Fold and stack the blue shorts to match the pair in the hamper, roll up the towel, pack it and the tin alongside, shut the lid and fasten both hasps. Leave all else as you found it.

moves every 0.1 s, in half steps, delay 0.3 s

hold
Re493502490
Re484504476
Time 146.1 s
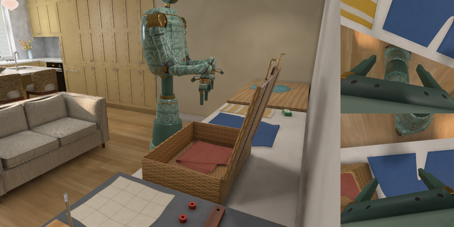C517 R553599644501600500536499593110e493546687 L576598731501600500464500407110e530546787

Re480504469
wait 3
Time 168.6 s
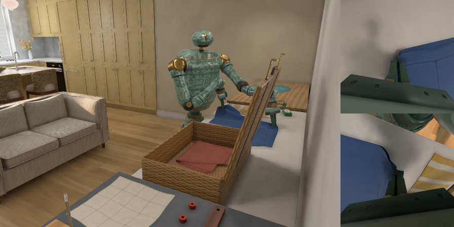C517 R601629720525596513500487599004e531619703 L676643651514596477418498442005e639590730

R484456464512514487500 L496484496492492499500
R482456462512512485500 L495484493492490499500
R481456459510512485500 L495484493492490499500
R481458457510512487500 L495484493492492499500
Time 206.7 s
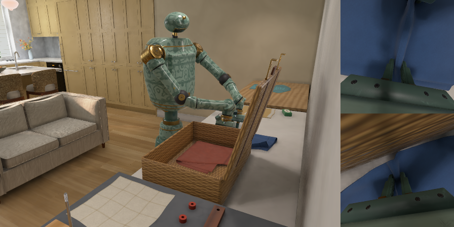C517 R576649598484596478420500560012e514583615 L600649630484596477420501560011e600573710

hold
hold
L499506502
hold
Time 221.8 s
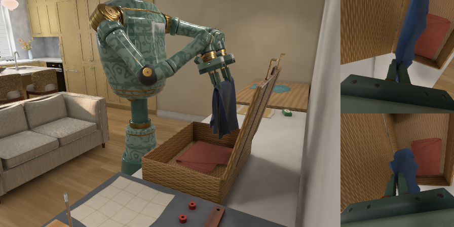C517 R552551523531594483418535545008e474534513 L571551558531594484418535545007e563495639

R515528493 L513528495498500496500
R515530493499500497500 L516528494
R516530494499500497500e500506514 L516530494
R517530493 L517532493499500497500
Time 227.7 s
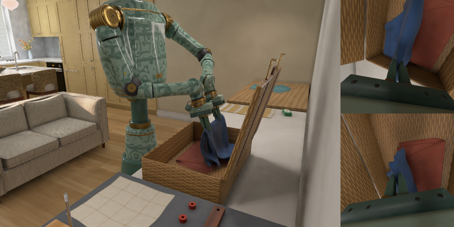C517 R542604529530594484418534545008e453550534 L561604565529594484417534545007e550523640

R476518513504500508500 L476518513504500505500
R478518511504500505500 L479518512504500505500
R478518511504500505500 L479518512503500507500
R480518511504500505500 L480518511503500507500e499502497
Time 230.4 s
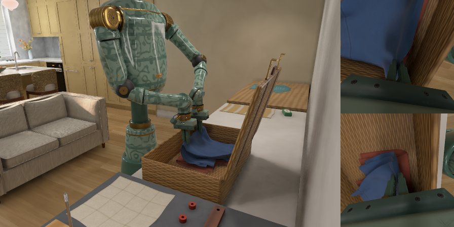C517 R518626541508600496413509548008e443553538 L537626576508600496412509548007e541533639

R489526505504500505500e513496495 L489526505504500505500
R492522504504500505500e513498495 L491522503502500504500
R494512501e508498496 L494512501501500503500
Re502500497
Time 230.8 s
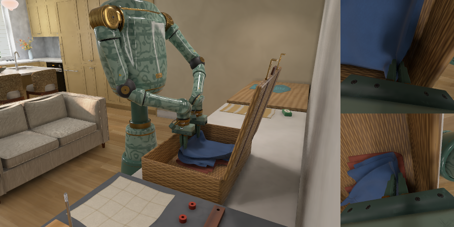C517 R514633542502600499412503548008e445552537 L534633577502600499412502548007e538535636

hold
hold
hold
hold
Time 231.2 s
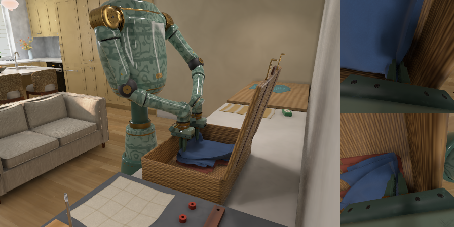C517 R513636543500600500412500548008e447552536 L532636578500600500412500548007e537536634

R500500500
R501500498
hold
R500500500
hold
hold
R500500500500500500533 L500500500500500500533
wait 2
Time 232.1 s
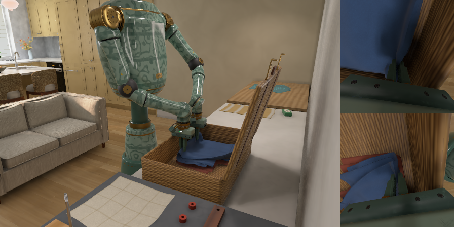C517 R514636542500600500412500548008e447552536 L532636578500600500412500548007e537536634

hold
hold
hold
hold
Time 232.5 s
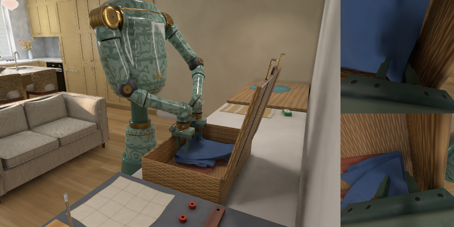C517 R514636542500600500412500548041e447552536 L533636578500600500412500548040e537536634

hold
R497482501 L499484502
R496464502e481506504 L499466502
R498450503e478506514 L499452502
R498444503499500502500e481504514 L499446502
R497438501497500501500e482504509 L499442502
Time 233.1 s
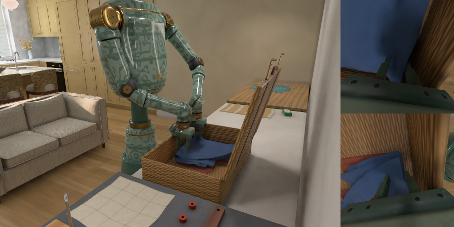C517 R514635542500600500412500548041e446552536 L532635578500600500412500548040e537536635

R498436499498500499507e481504506 L502438501500502500507
R496434492497500498500 L504434505499502497500
R494434484497500498508 L509434508498500496505
R491436474496500495500 L511434512496500495500
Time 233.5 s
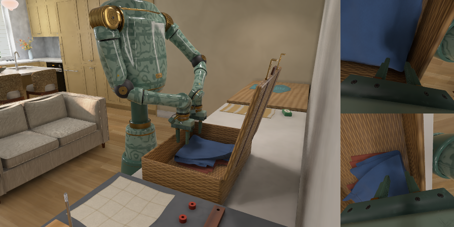C517 R513623543500600500412501548041e442553538 L532624578500600500412500548040e542532640

R490436469496500495504 L516436516496500495504
R488442465498500496500 L517440517499500494500
R487448462498498496503e486498454 L519446518499500494503
R487458462e487496455 L519456515
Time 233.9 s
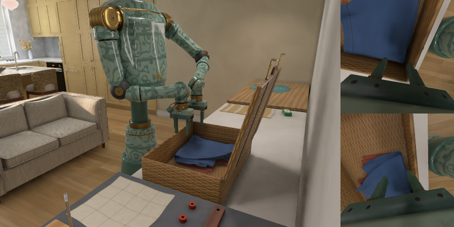C517 R512610540504600498412504548053e437554535 L534610580503600498412504548052e547526646

R490466469498500499500e491496464 L514464515498500499500
R495478482 L509478508
R497492493498500499500
hold
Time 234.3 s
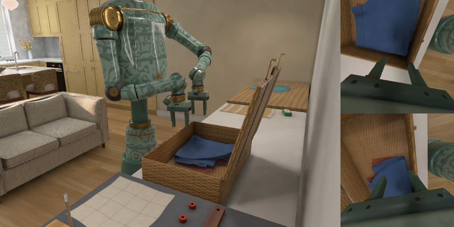C517 R509599532507600496412508547060e434553527 L538599584507600496413508548059e551520652

hold
hold
hold
hold
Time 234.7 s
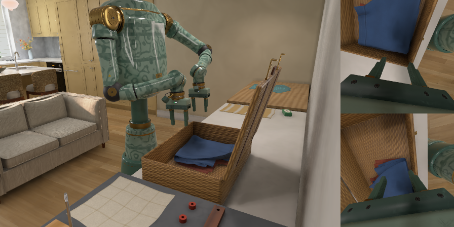C517 R509596530508600495412509547060e433553524 L539596585507600496413508548059e552518654

B500502500
B499504500
B499506500
B499509500
B499512500
B498514500
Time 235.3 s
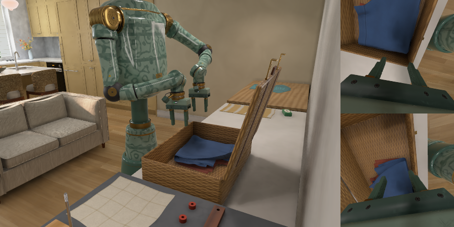C517 R509596530508600495412509547060e433553525 L539596585507600496413508548059e552518654

B498515500
B498518501
B497520501
B497523500
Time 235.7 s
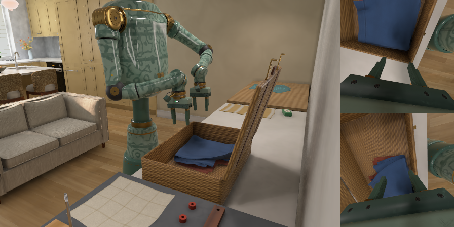C517 R511596535508600495412509547060e435553529 L541596590507600496413508548059e554518658

B497525500
B497527500
B496528500
B496530501
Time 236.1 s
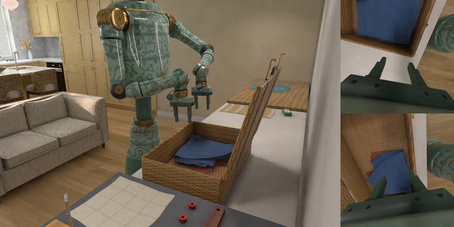C517 R514596543508600495412509547060e438553537 L544596597507600496413508548059e557518666

B496532501
B496535500
B495536500
B495538501
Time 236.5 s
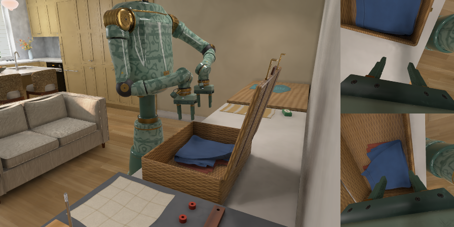C517 R519596554508600495412509547060e443553548 L549596609507600496413508548059e562518678

B495539501
B495541500
B494543500
B494544501
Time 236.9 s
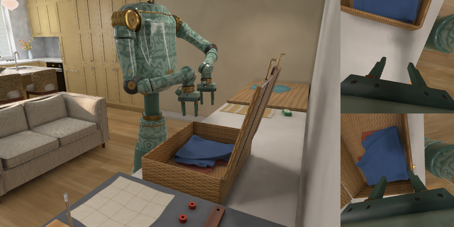C517 R525596568508600495412509547060e449553562 L555596623507600496412508548059e568518692

B494546501
B494546500
B494548500
B494549501
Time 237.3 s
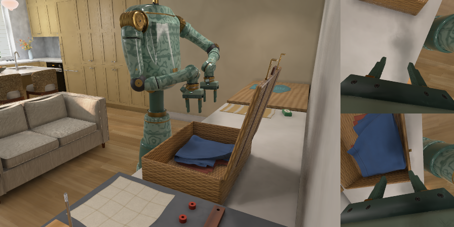C517 R532596585508600495412509547060e456553579 L562596640507600496412508548059e574518709

B494550501
L500500503 B493550501
B493551501
B493552500
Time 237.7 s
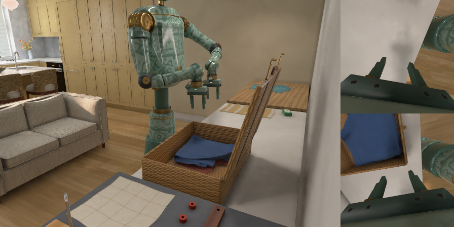C517 R540596603508600495412509547060e464553597 L569596658507600496412508547059e582518727

B494552500
B493553501
B493554501
B493554501
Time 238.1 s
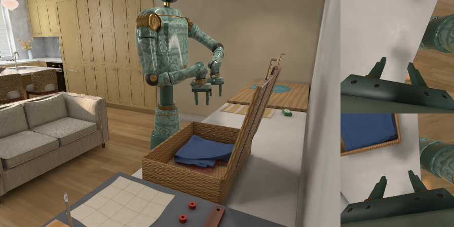C517 R548596624508600495412509547060e472553617 L577596679507600496412508547059e590518748

B493554501
B493554500
B493554500
B493553501
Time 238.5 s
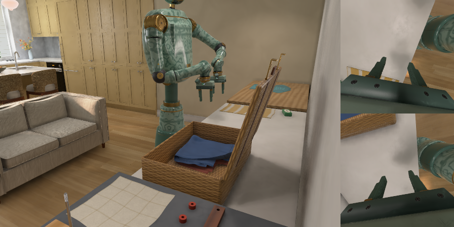C517 R557596645508600495412509546060e481553638 L586596700507600496412508547059e599518769

B493554501
B493553501
B493553501
B493552500
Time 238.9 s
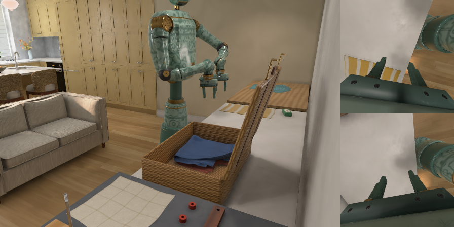C517 R566596666508600495412509546060e490553660 L595596721507600496412508547059e607518790

B494551500
B494550501
B494550501
B493549501
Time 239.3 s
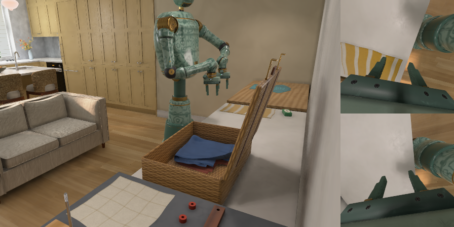C517 R574596687508600495412509546060e498553681 L603596743507600496412508547059e616518811

B493549500
B494547500
B495545501
B494544501
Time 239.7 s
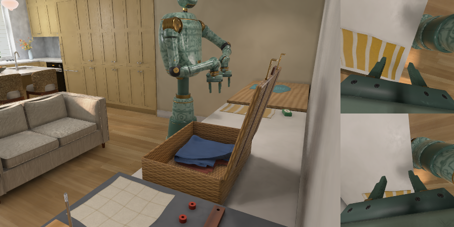C517 R582596707508600495412509546060e507553700 L611596762507600496412508547059e623518831

B494543500
B495542500
B495539501
B495538501
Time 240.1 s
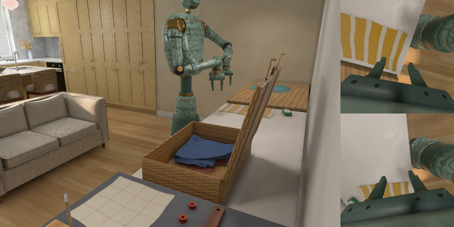C517 R590596725508600495411509546060e514553718 L619596780507600496412508546059e631518849

B495537500
B496535500
B496533501
B496531501
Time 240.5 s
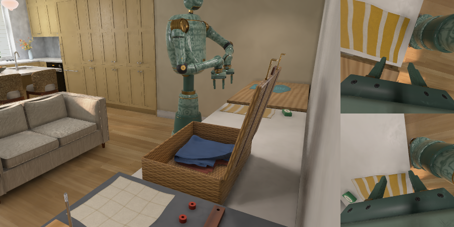C517 R596596741508600495411509546060e520553734 L625596797507600496412508546059e637518866

B496530500
B496527500
B497525500
B497523500
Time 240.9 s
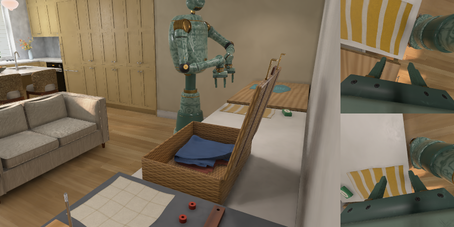C517 R602596755508600495411509545060e526553747 L630596810507600496412508546059e642518879

B497521500
B498519501
B498517501
B498514500
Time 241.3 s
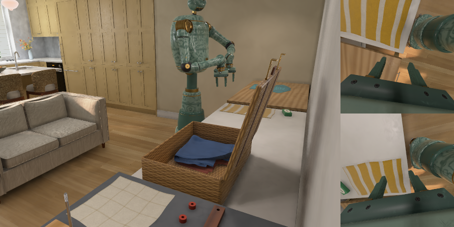C517 R605596765508600495411509545060e530553757 L634596820507600496412508546059e646518889

B498512500
B499510500
B499507500
B499505500
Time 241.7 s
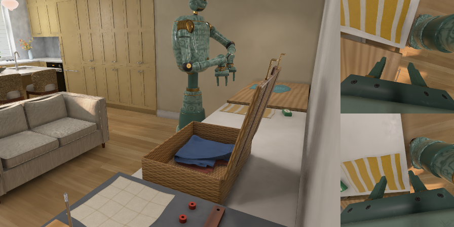C517 R608596772508600495411509545060e533553764 L637596827507600496412508546059e649518896

hold
hold
hold
hold
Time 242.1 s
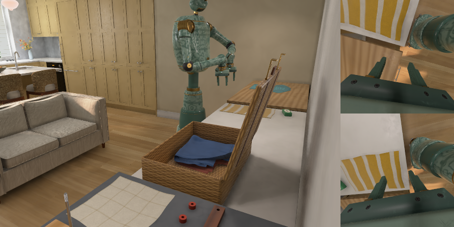C517 R610596775508600495411509545060e534553767 L638596830507600496412508546059e650518899

hold
hold
hold
L502498494497500498500
